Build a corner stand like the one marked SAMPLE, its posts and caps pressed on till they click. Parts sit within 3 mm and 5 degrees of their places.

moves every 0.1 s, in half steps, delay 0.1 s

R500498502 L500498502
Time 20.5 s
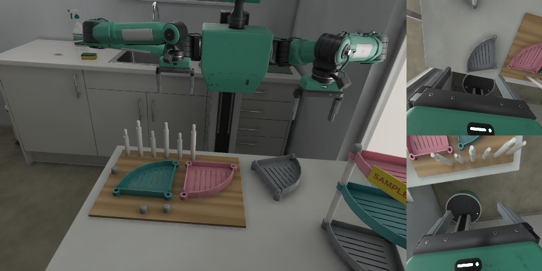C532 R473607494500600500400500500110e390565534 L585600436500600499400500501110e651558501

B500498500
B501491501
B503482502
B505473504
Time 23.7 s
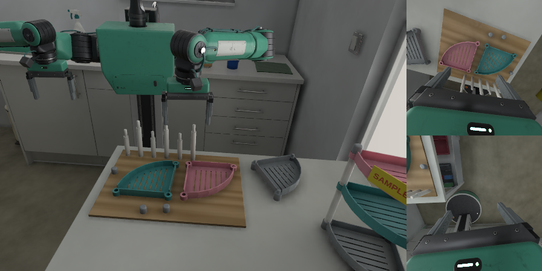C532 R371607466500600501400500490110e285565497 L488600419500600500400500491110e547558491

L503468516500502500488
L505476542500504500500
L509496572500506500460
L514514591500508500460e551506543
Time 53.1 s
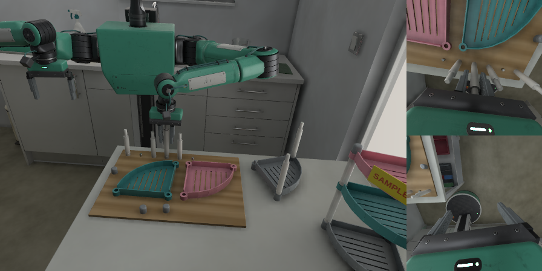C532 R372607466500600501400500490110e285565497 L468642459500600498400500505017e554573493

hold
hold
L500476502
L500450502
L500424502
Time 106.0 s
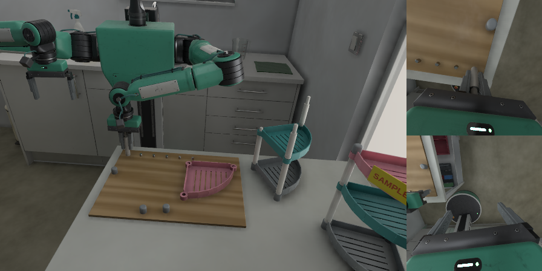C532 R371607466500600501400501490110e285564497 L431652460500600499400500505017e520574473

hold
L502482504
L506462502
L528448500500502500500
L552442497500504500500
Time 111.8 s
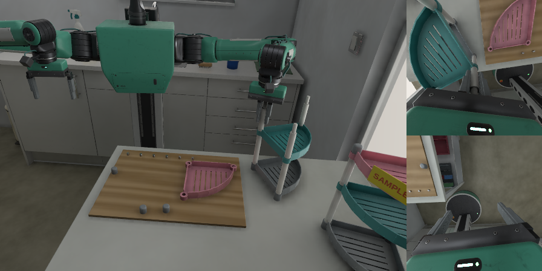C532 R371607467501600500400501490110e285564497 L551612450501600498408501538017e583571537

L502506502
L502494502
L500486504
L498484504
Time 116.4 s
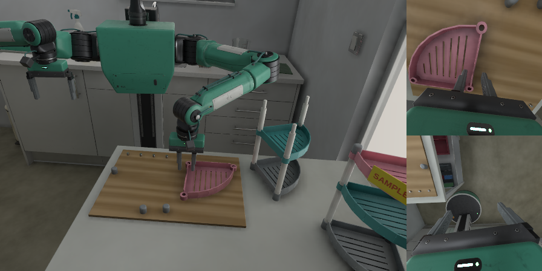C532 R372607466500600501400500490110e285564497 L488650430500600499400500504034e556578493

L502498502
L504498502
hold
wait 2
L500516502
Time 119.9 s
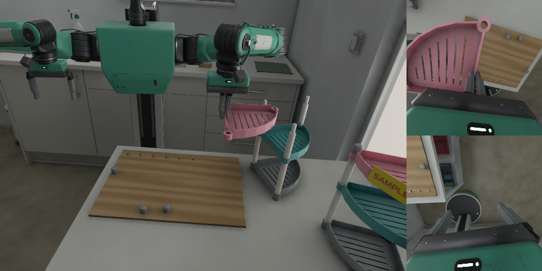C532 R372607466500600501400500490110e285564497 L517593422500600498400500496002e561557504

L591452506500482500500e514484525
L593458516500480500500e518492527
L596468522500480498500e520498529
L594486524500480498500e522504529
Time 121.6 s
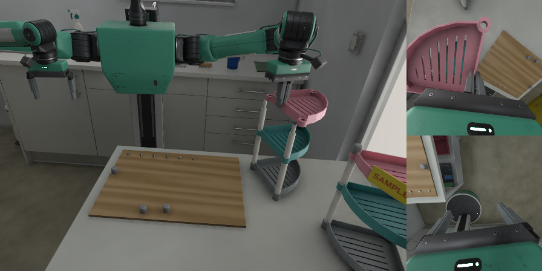C532 R372607466500600501400500490110e285564497 L556586427500600499405500468002e570557517

L498498502
hold
hold
L497498522500502498500
L497500538
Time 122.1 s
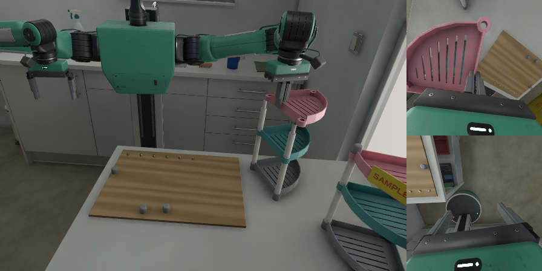C532 R372607466500600501400500490110e285564497 L555586429501600499405500468002e571557518

L499502540
L498506532
L497510518
L498512506
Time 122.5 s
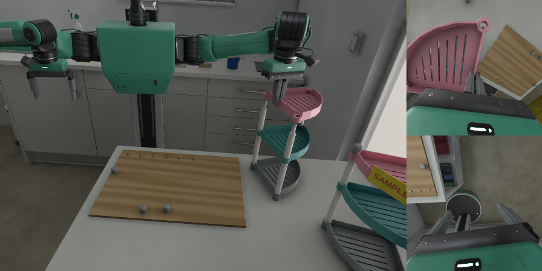C532 R372607466500600501400500490110e285564497 L555588435501600498405500469002e575559523

L498512502
L498512502
L498512504
L500510504
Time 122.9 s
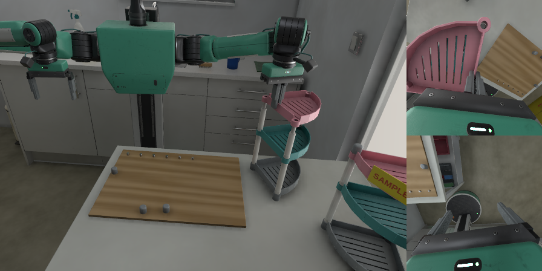C532 R372607466500600501400500490110e285564497 L555591435501600499405501469002e575560523

L500504502
hold
L498498502
hold
hold
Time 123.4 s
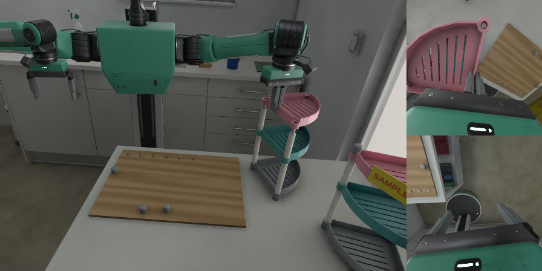C532 R372607466500600501400500490110e285564497 L555592435501600499405501469002e576561524

L500508502
L500518502e500500500
L498520502
L498514502
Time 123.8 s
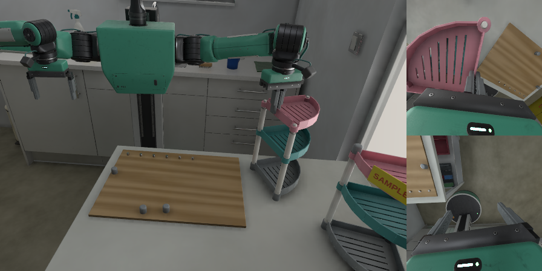C532 R372607466500600501400500490110e285564497 L555595435501600499405501469002e576562524

hold
hold
L498502502500502500530
hold
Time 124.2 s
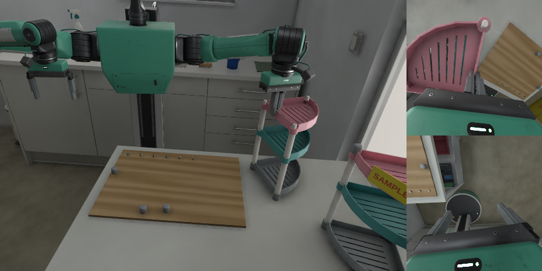C532 R372607466500600501400500490110e285564497 L555597435501600499405500469010e576562524

hold
hold
hold
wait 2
L500474502
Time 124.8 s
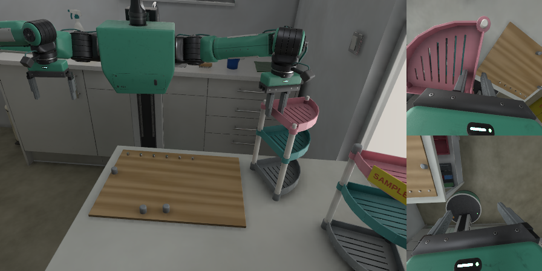C532 R372607466500600501400500490110e285564497 L555597435501600499405500469032e576562524

L496454502
L478454503
L458466503500502498500
L432486500500506500500
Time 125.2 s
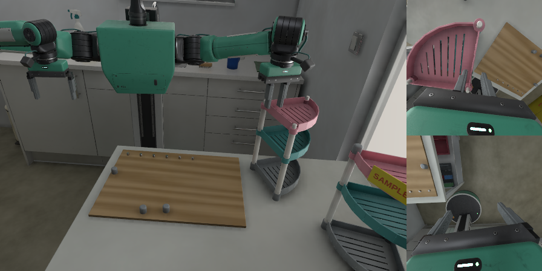C532 R372607466500600501400500490110e285564497 L551589435501600499405501470032e574559522

L408506500500508500500e482490475
L400520501500508500500e480492471
L396526503500508500503e478496465
L398532503500508500500e475500462
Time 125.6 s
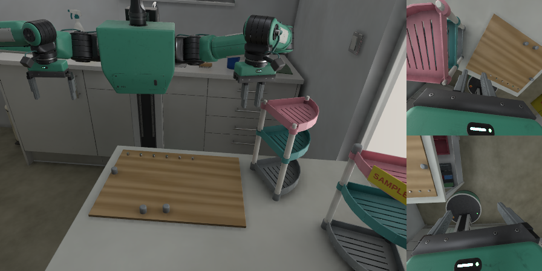C532 R372607466500600501400500490110e285564497 L530592435501600499403501476035e571557516

L400534501500508502500e473500460
L402536500500508502500e471502458
L402538502500508502503e467504454
L402540502500508500500e463506452
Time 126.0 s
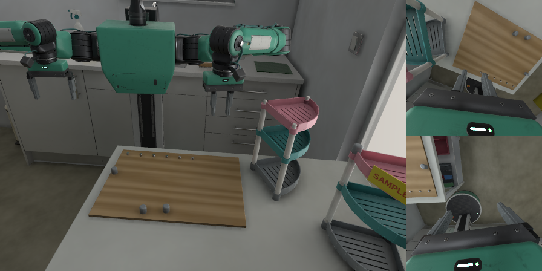C532 R372607466500600501400500490110e285564497 L511600434501600499402501481038e566557510

L402540502498508500500e459506451
L404542502498508502500e457506451
L404542502500508502503e453508449
L406544502500508502500e446510447
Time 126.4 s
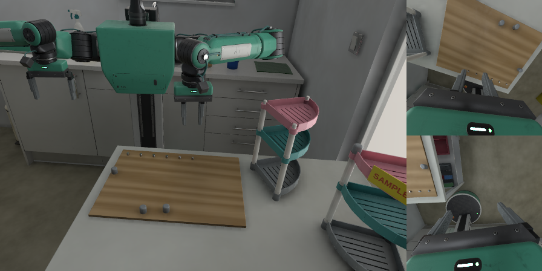C532 R372607466500600501400500490110e285564497 L487610434501600498401501488041e555559497

L406546500500508500500
L406544500500506500500
L406544502500506502500
L408548502498508502500e437518454
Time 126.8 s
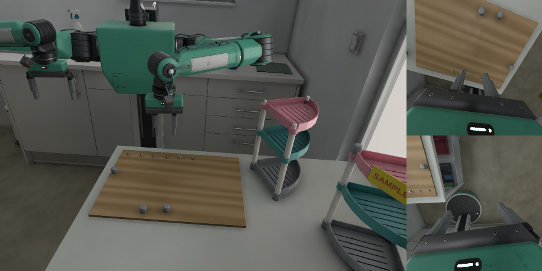C532 R372607466500600501400500490110e285564497 L468619433501600499400501492041e546561488

L410550502498508500500e433518456
L410550502500508500500e429520459
L410552502500508502500
L414554502500506502500
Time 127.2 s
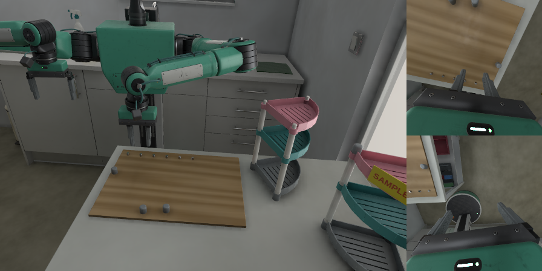C532 R371607466500600501400500490110e285564497 L448631433501600499400501499041e531564479

L416554502498506502500
L420558503498508500500
L430560503498506500500e432532478
L458552501
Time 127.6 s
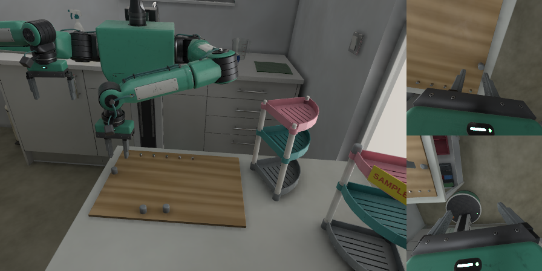C532 R371607466500600501400500490110e285564497 L427646433501600499400501504041e511574470

L484542501500502502500
L498522502
hold
hold
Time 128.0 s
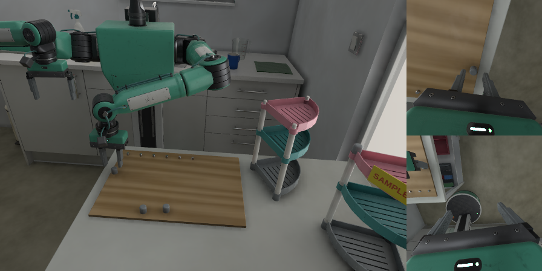C532 R372607466500600501400500490110e285564497 L425652432500600499400500505041e509577469

hold
hold
L504498502
L506498502
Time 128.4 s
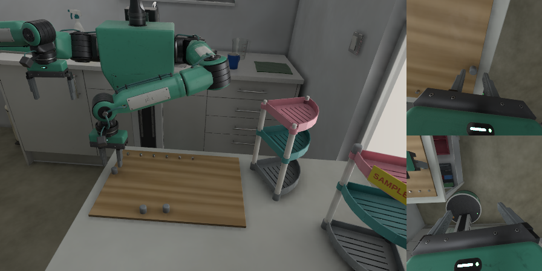C532 R371607466500600501400501490110e285564497 L425652432500600499400500505041e509577469

hold
hold
hold
L502510502
L504522502
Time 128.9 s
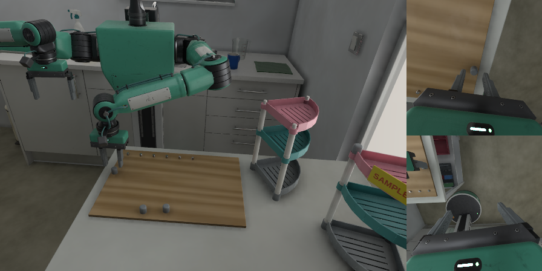C532 R371607466500600501400501490110e285564497 L425652432500600499400500505041e509578469

L504524502
L502518502
hold
hold
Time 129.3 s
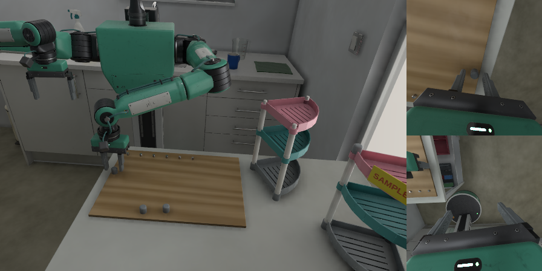C532 R371607466500600501400501490110e285564497 L426656432500600499400500505041e509580469

L502498504500500500460
hold
hold
hold
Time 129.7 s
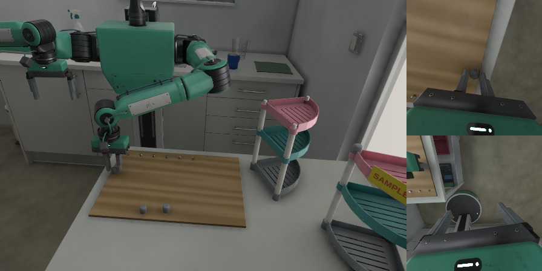C532 R371607466500600501400501490110e285564497 L426657433500600499400500505019e509580469

hold
hold
L502480502
L504458502
L518440505e518464507
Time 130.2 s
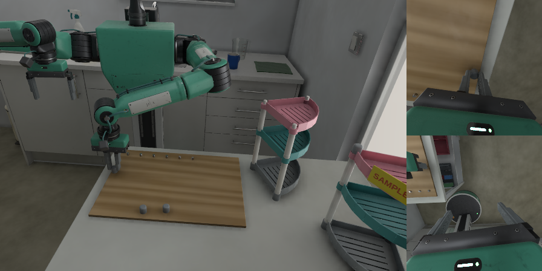C532 R371607466500600501400501490110e285564497 L426652433500600499400500505019e510578469

L539432511
L561430518
L580434525
L588440528e580466535
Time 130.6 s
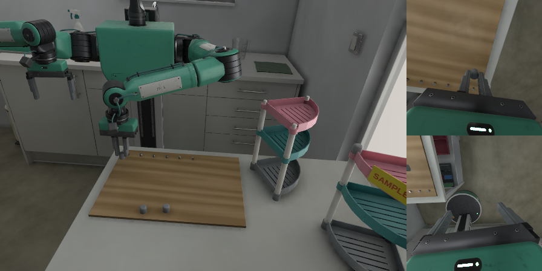C532 R371607466501600501400501490110e285564497 L438638436500600498400500505019e523569474

L592442528e583470541
L592446530e581474545
L594448530e579480549
L594450530e580482555
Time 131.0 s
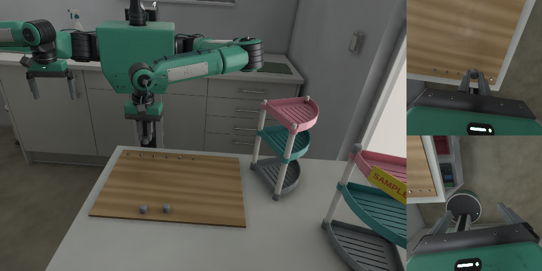C532 R371607466501600501400501490110e285564497 L455628442500600498400500505019e537564482

L594452530e574484557
L596452530
L596454528
L596454528
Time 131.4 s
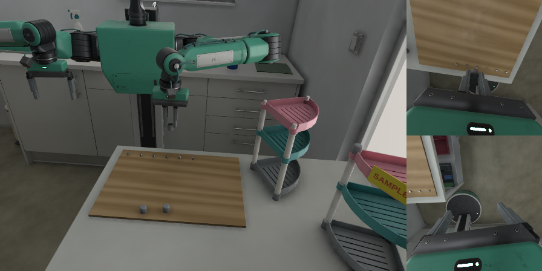C532 R372607466500600501400501490110e285564497 L479616449499600498400499505019e558560499

L598456526e559496568
L598456524e555496571
L598456522e551502569
L597456520e544506565
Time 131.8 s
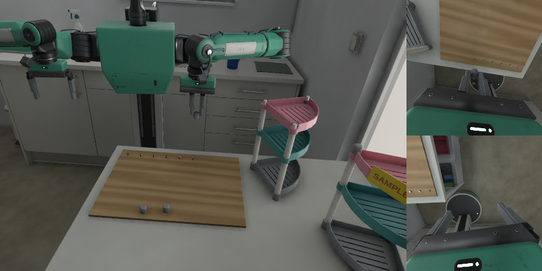C532 R372607466500600501400501490110e285564497 L500607454499600499400499505019e571560515

L597458520e538506564
L599458518
L599458516
L599460514
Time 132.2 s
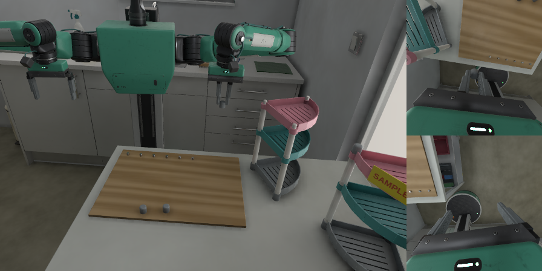C532 R372607466500600501400500490110e285565497 L519599457499600499400499505019e577562526

L601462511
L601462509
L601462509e512504535
L601464507e510500533
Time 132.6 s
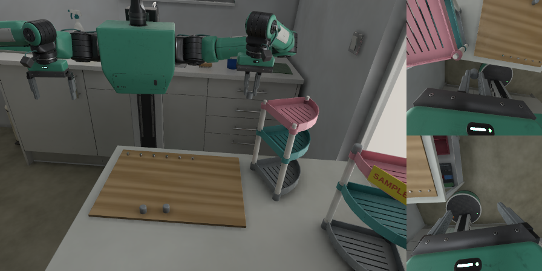C532 R372607466500600501400500490110e285564497 L541590459499600499400499505019e582565537

L603462507
L603464507
L603468505
L603472507
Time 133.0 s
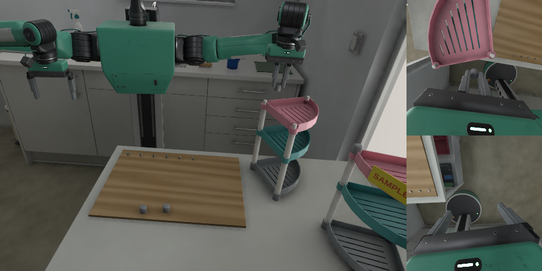C532 R372607466500600501400500490110e285564497 L567582461499600499400499505019e584566545

L601474507e501492510
L589482506e498486506
L575492507e498490506
L546510505
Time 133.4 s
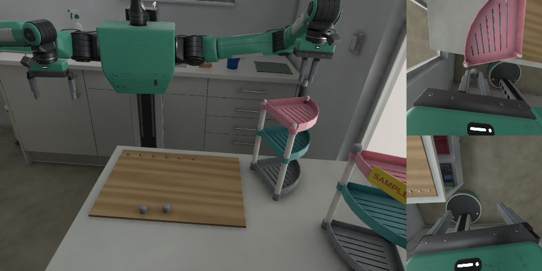C532 R372607466500600501400500490110e285565497 L587579463499600499400499505019e584565547

L518522503
L502518502
hold
hold
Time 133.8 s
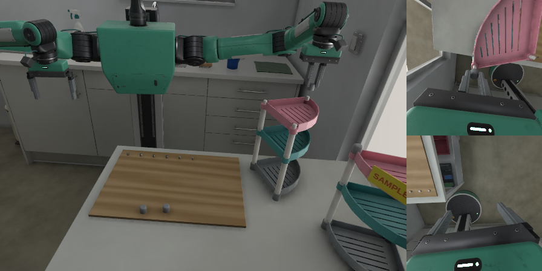C532 R372607466500600501400500490110e285565497 L590582463500600499400500505019e585566548

hold
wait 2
L494498502
hold
L496496502
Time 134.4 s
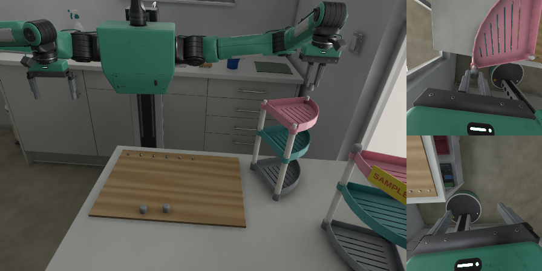C532 R372607466500600501400500490110e285565497 L589582463500600499400500505019e585566548

hold
hold
L498514502
L498528502
L500528502
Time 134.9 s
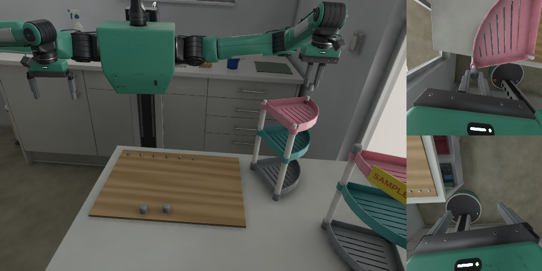C532 R372607466500600501400500490110e285565497 L589584463500600499400500505019e585567548

L498518502498500500500
L498514502
L498512502
hold
